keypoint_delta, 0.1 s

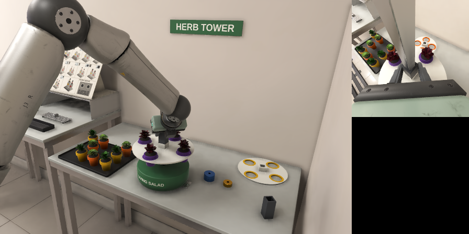R -36 371 820, -20 67 72, 96 0 27, 38. Base. Camera 560, 1 35 94, 100 -2 0

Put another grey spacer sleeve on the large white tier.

R500500500488500497512500503 B500500500
